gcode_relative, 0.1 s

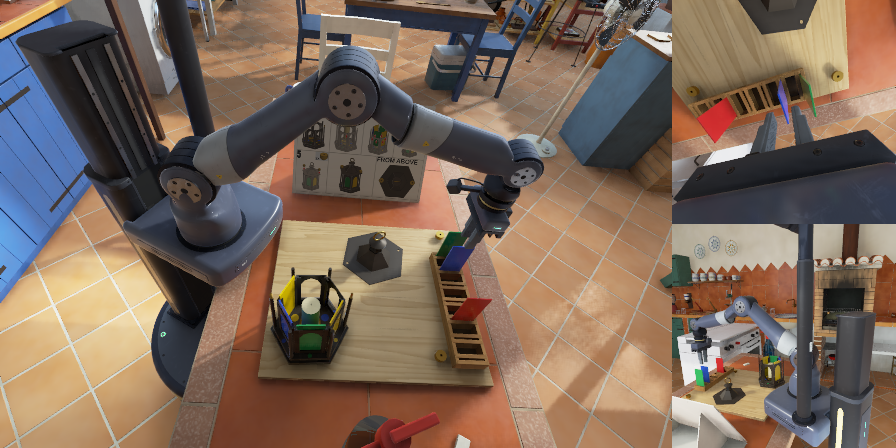R 630 232 178, -1 1 -100, -44 90 1, 24. Base. Camera 521 -353 748, -24 61 -75, 89 45 8

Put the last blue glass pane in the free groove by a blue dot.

G91 G1 X0.1 Y-0.3 Z-6.9
